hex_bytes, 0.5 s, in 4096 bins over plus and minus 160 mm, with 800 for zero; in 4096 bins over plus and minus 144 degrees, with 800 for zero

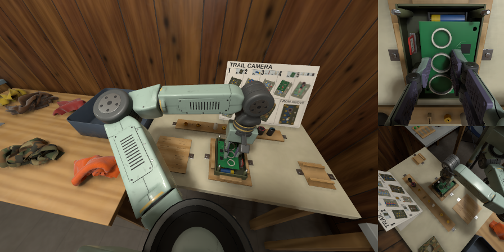R 168 426 274, 0 100 0, -98 0 17, 30. Base. Camera 489, 0 71 70, 100 0 0

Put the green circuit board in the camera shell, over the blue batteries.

7ED7F786E800800800D2A800800800
